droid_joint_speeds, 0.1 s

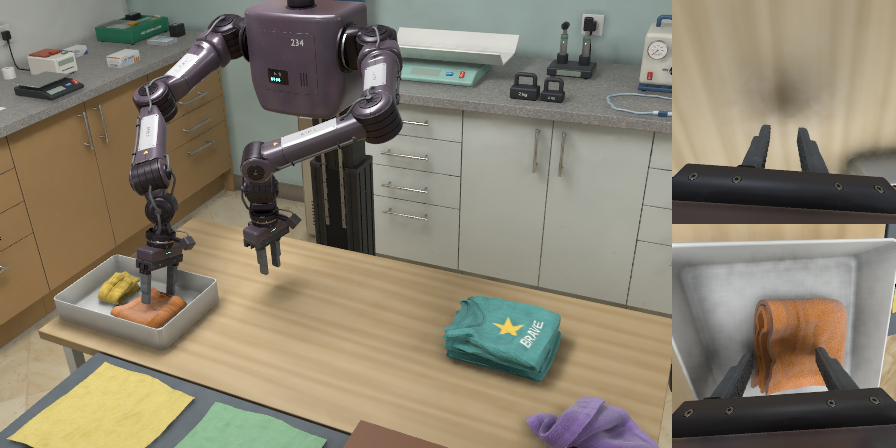R joints 70 13 -90 50 -58 -22 -149, 645 -90 43, 29 0 -96, 96 0 29, 75. L joints 77 28 -102 91 -72 -12 53, 452 101 60, 0 0 -100, 99 -17 0, 32. Torso joints 822. Base. Camera 1689 1007 985, -76 -44 -47, -47 88 -5

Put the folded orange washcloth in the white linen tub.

[0.08, -0.32, 0.04, -0.61, -0.35, 0.31, -0.15, 0.31, 0.00, 0.00, 0.00, 0.01, 0.00, 0.00, 0.00, 0.71, 0.000, 0.000, 0.000, 0.00]
